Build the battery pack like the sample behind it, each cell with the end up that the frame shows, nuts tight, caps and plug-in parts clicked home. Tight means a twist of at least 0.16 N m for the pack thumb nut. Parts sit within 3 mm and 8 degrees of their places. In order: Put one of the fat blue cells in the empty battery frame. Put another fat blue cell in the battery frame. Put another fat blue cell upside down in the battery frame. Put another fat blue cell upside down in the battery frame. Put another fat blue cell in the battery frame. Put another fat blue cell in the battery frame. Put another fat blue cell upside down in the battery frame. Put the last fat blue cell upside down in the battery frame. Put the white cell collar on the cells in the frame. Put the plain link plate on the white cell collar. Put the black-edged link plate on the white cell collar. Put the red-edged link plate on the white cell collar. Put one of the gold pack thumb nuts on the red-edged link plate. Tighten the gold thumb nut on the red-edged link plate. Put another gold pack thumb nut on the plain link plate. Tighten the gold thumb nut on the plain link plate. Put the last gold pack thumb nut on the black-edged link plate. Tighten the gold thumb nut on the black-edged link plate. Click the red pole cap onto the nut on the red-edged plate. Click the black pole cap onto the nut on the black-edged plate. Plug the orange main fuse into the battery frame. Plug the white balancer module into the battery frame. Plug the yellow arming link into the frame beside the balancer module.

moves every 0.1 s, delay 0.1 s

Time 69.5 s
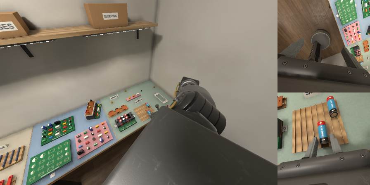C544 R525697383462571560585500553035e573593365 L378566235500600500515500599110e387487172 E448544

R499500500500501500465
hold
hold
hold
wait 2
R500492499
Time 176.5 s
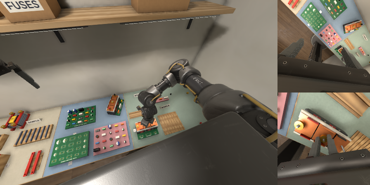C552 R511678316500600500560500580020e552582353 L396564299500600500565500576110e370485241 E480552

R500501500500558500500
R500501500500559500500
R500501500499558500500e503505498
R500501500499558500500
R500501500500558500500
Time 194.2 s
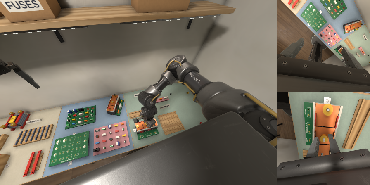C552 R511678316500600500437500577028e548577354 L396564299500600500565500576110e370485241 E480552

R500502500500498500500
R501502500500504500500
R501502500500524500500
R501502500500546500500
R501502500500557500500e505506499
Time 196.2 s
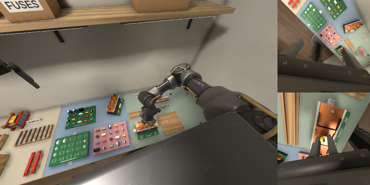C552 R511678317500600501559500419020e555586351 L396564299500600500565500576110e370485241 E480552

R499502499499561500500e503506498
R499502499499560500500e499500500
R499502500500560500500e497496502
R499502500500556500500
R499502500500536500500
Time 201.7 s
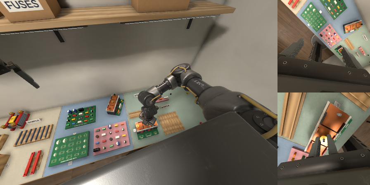C552 R511678317500600500577500436020e555587351 L396564299500600500565500576110e370485241 E480552

R500503499499556500500
R500503499499550500500e500501500
R500503499500543500500
R500503499500536500500
R500503500500529500500
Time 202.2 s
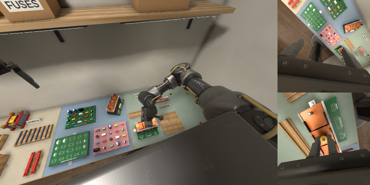C552 R511678317500600501501501400020e555586351 L396564299500600500565500576110e370484241 E480552

R500503500499517500500
hold
R500502500500503500500
hold
hold
R500502500500502500510
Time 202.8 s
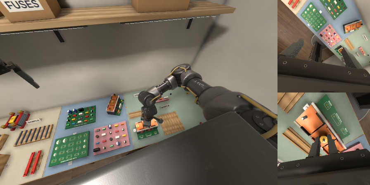C552 R511679316500600500482500402021e556587351 L396564299500600500565500576110e370484241 E480552

R500502500500502500507
hold
hold
R500501499
R500495499e496490504
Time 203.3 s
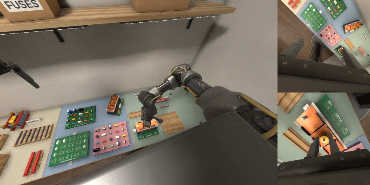C552 R511679317500600500481500402027e556587351 L396564298500600500565500576110e370484241 E480552

R502487500e494480507
R513478508500497499500e506472509
R526476518500494497508e522470509
R538485527499491495500
R544494533499489494500
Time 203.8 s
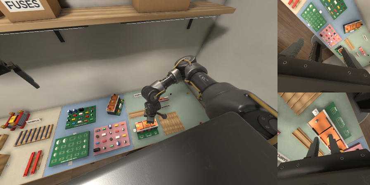C552 R518671322503600500487501401033e559577354 L396564299500600500565500576110e371484241 E480552

R547502536499489494500
R548506536500489494500
R547508535501489494500e535491493
R546508535501488494500e530491493
R546508535501488494500e526494492
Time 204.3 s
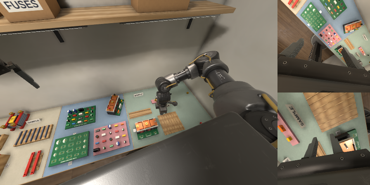C552 R543673340514599501507500400036e581571352 L396564298500600500565500576110e370485240 E480552

R547509536501488493500e526496492
R547509536502488494500e522495492
R548509536502488494500
R547508536502488494500e523502489
R546509536502488494500e522507488
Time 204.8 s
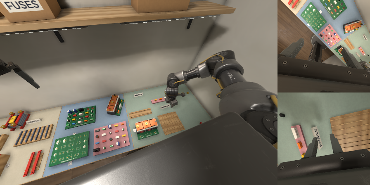C552 R568678359524597507529500404036e594568347 L396564298500600500565500576110e370485241 E480552

R546509536503488494500e518504490
R547509536503488494500
R546508537503488495500
R545508537504488495500e514508490
R546508536504488495500
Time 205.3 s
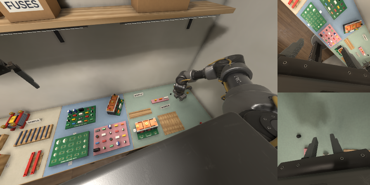C552 R592682378531594517548500412036e603570342 L396564298500600500565500576110e370485241 E480552

R545509536504488495500
R544509536504488495500e505512493
R544510536505488495500
R542510535505489496500
R536509532504490497500
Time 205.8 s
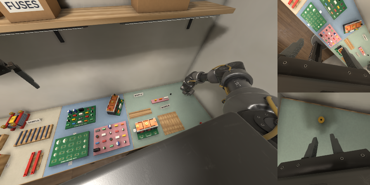C552 R617687397534589530566500425036e606576339 L396564299500600500565500576110e370485241 E480552

R527507524503492497500
R516505515502495498500
R506503507e498509497
R501501502501499500500
hold
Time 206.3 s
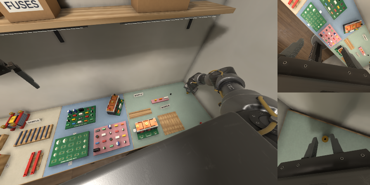C552 R627690406534587536573500431036e603583338 L396564298500600500565500576110e370485241 E480552

hold
R499505499
R499510499
R498514499
R498515499
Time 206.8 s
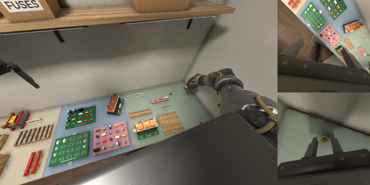C552 R627693405534587536573500432036e602585338 L396564299500600500565500576110e370485241 E480552

R499514499
R500510499
R500505500
R499502500
hold
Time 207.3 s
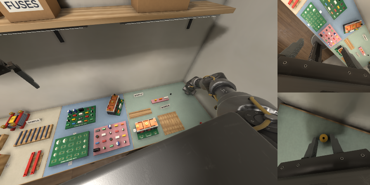C552 R627698405534587536573500432036e598592337 L396564299500600500565500576110e370485241 E480552

R500500500500500500464
hold
hold
hold
hold
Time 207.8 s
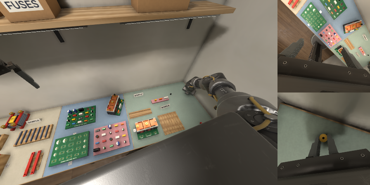C552 R627698405534587536573500432021e598592337 L396564299500600500565500576110e370485241 E480552

hold
R501493500
R499486499500499499500
R490478493500491500500
R479474484500480500500
R468474476500470501500
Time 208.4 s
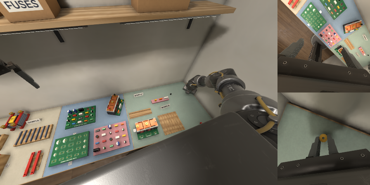C552 R624691403531587539579500438021e604585336 L396564298500600500565500576110e370485240 E480552

R459478471500464501500e543471474
R455484468500461501500e538482470
R454488467500459500500
R454490466500458500500
R453491466500458501500e519493480
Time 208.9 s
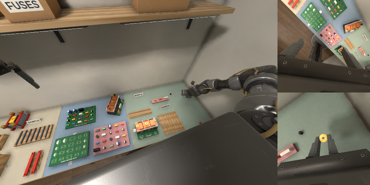C552 R602682388501587550600499500021e624571325 L396564299500600500565500576110e370485241 E480552

R454492465500459501500
R454491464500458501500
R454490464500458501500
R456491463500459501500
R456492462500459500500
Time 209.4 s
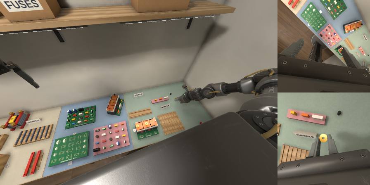C552 R579677370466586537573499568021e631567318 L396563299500600500565500576110e370484241 E480552

R456492462499458500500
R457492462499459500500
R457491461499458500500
R459492460499459500500
R460491461499459500500
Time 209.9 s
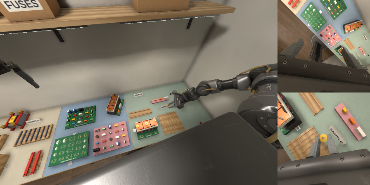C552 R556673350450587504508499600021e628566322 L396563299500600500565500576110e370484241 E480552

R460491461500459500500
R462491462500460500500
R465492465499462500500
R469493469499466500500
R477494477500475500500
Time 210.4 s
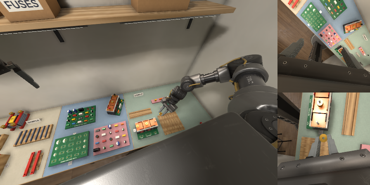C552 R537668330460587470440500580021e612566336 L396564298500600500565500576110e370484241 E480552

R486496486500485500500
R494498493500493500500
hold
hold
hold
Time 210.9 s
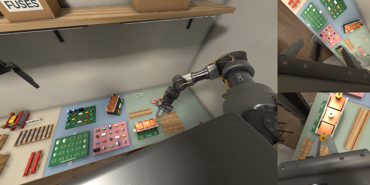C552 R532667325467587463425500567021e602566343 L396563299500600500565500576110e370484241 E480552

R498502498499500501500
R495505495498500501500
R494507493497500502500
R493508492497500502500
R495508493498500502500
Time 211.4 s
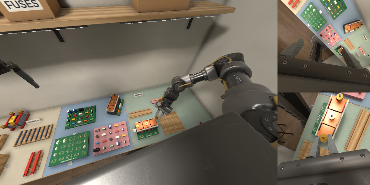C552 R530669323465585460425500567021e601568344 L396564299500600500565500576110e370484241 E480552

R496508495499500502500
R498507497
R499507499
R500509500
R500512500
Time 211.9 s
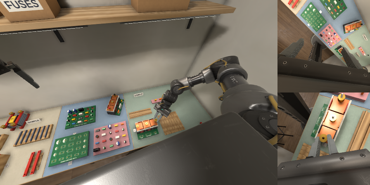C552 R528673321463584459425500566021e600572344 L396563299500600500565500576110e370484241 E480552

R500512500
R500509500
R500505499
hold
R500500500
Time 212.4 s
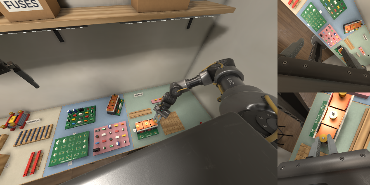C552 R528678321463583459426500567020e598576344 L396564298500600500565500576110e370484241 E480552

hold
R500500500500500500510
R500497500500500500508
R500495500
R500496500
R500499500501498499500
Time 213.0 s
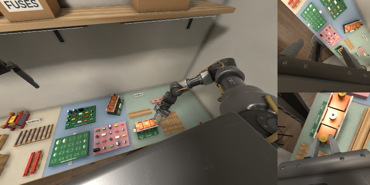C552 R528677321463583459426500567028e599575343 L396564298500600500565500576110e370484241 E480552

R500501499508491496500
R500502498517483492500e474492514
R500502499525475489500
R499502499529470486500
R499501500527472487500e445506515
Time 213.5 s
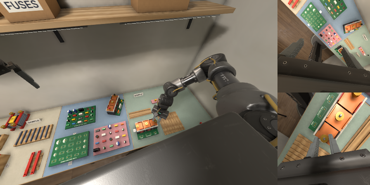C552 R528678321484596476410495543028e589572348 L396564298500600500565500576110e370484241 E480552

R498500501522477489472
R500501501512487494500
R500501501505495498500
R502501500
hold
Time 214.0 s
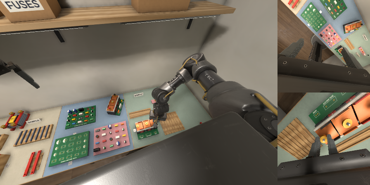C552 R528678321500600500401500515020e569574354 L396564299500600500565500576110e370485241 E480552

hold
hold
hold
R500501500500504500500
R500501500500524500500
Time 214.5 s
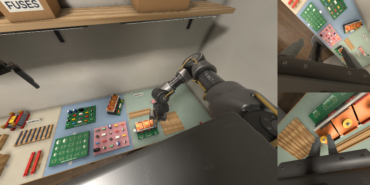C552 R528678321500600500401500516020e569574354 L396564299500600500565500576110e370485241 E480552

R500501500500545500500
R500501500500556500500
R500501500500559500500
R500501500500558500500e503504499
R500501500500558500500
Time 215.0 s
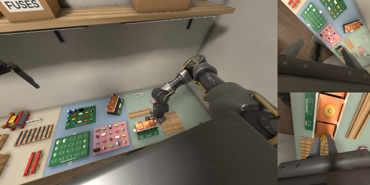C552 R528678321500600500447500585020e571577353 L396564299500600500565500576110e370485241 E480552

R500501500500558500500
R500501500500559500500
R500501500500558500500e503503499
R500501500500558500500
R500501499500557500500
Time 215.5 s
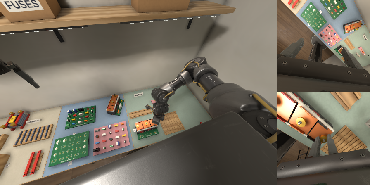C552 R528678321500600500548500588020e572579352 L396564299500600500565500576110e370485241 E480552

R500501499500558500500
R500501499500558501500e504503498
R500501499500558501500
R500501499499558500500
R500501499499558500500
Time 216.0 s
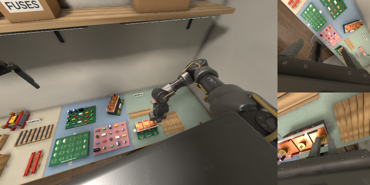C552 R528678321500600501600500502020e574581351 L396564299500600500565500576110e370485241 E480552

R500501499500557500500e501505498
R500501499500558500500
R499501499500559500500
R499501499500559500500e503504499
R499501499500558501500
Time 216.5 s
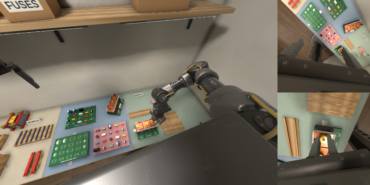C552 R528678321500600500551500414020e575583350 L396564298500600500565500576110e370485241 E480552

R499501499500558501500
R499501499500558500500e503505498
R499501500500557500500
R499501500500558501500e503503498
R499501500500555501500
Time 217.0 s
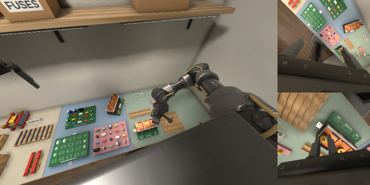C552 R528678321500600500451500413020e577585349 L396564299500600500565500576110e370485241 E480552

R499501500500534500500
R499501500500513500500
hold
hold
R499500500500500501510
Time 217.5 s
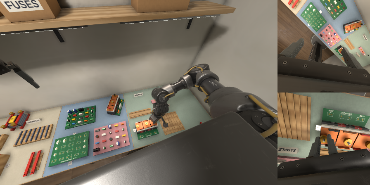C552 R528678321500600500420500440020e577586348 L396564299500600500565500576110e370484241 E480552

R499500500500500501508
R499500500500499500500
R499499500500495500500
R500499500500476500500
R500500500500455500500
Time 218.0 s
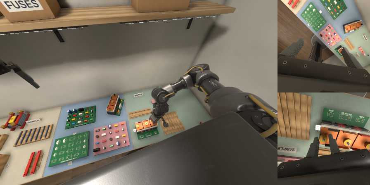C552 R528678321500600500423500436028e577586348 L396564298500600500565500576110e370484241 E480552

R501500500500444500500e498495502
R501500500500442500500
R500500500500442500500
R499500499500443500500e497496503
R500500499500442500500
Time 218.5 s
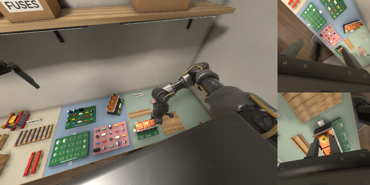C552 R528678321500600500514500401028e577584349 L396564299500600500565500576110e370485241 E480552

R500500500500442500500
R500500500500442500500
R501500500500442500500e496495502
R501500500500442500500
R500500500500442500500
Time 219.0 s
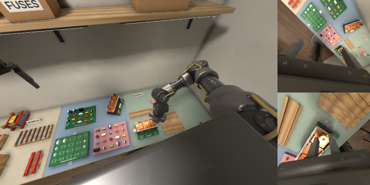C552 R528678321500600500593500463028e575582350 L396564299500600500565500576110e370485241 E480552

R500500500500442500500
R500500500500442500500e496494503
R500499500500441500500
R500499500500442500500
R500500500500443500500
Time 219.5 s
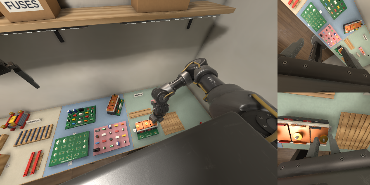C552 R528678321500600500578500563028e573580351 L396564299500600500565500576110e370485241 E480552

R500500500500442500500e497496502
R500500500500442500500
R500500499500442500500
R500500500500442500500e497495502
R500500500500442500500
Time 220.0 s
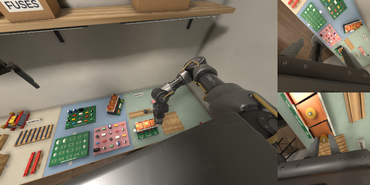C552 R528678321500600500484500599028e572578352 L396564298500600500565500576110e370485241 E480552

R500500500500442500500
R500500499499441500500e497495502
R500500500499442500500
R500500501500446500472
R500500500500466500500
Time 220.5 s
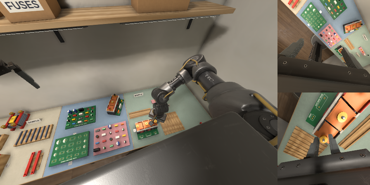C552 R528678321500600500406500534028e570576353 L396564299500600500565500576110e370485241 E480552

R500500500500487500500
hold
hold
hold
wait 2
R500500500500504500500
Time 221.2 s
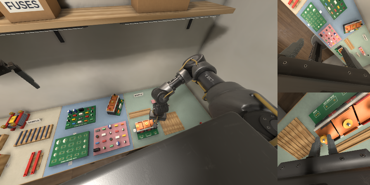C552 R528678321500600500401500514020e569576353 L396564299500600500565500576110e370485241 E480552

R500500500500523500500
R500500500500545500500e502502499
R500501500500556500500
R500501500500557500500
R500501500500558500500
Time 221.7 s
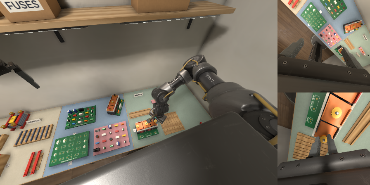C552 R528678321500600500429500571020e571577353 L396564299500600500565500576110e370485241 E480552

R500501500500559500500e502503499
R500501500500559500500
R500501500500558500500
R500501500500559500500
R500501500500558500500
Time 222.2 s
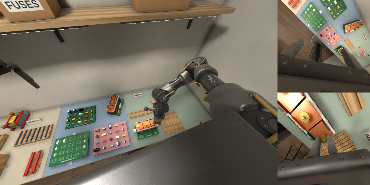C552 R528678321500600500528500596020e573579352 L396564299500600500565500576110e370485241 E480552

R500501499500557500500e501503499
R500501499500558500500
R500501499500559500500
R500501499500558500500
R500501499499557500500e502502499
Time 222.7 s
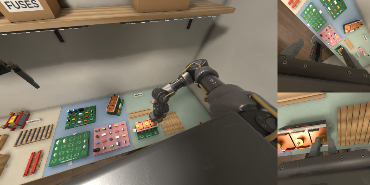C552 R528678321500600500597500523020e574581351 L396564298500600500565500576110e370485241 E480552

R500501499499558500500
R500501499500558500500
R500501499500559500500
R499501499499559500500
R499501499499558500500e501504498
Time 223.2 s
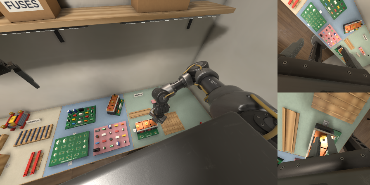C552 R528678321500600500568500426020e576583350 L396564298500600500565500576110e370485241 E480552

R499501499500558500500
R499501499500559500500
R499501500500559500500
R499501500500558500500e503503499
R499501500500558501500
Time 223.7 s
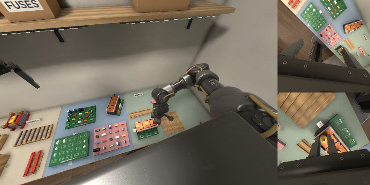C552 R528678321500600500469500405020e577585349 L396564299500600500565500576110e370485241 E480552

R499501500500554500500
R499501500500534500500
R499501500500514500500
hold
hold
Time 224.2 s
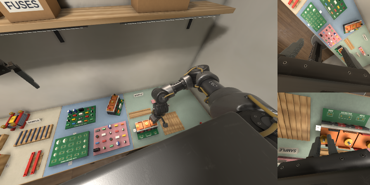C552 R528678321500600500419500442020e578587348 L396564299500600500565500576110e370485241 E480552

R499500500500499501510
R499499500500499501508
hold
R500500500500496500500
R501500500500476500500e497496502
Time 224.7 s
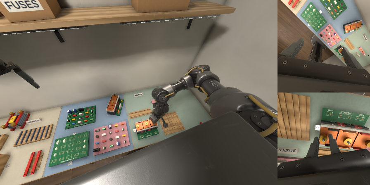C552 R528678321500600500419500441028e578587348 L396564298500600500565500576110e370485241 E480552

R501500499500455500500
R500499500500445500500
R500500500500443500500
R500500500500441500500e497494503
R500500500500442500500
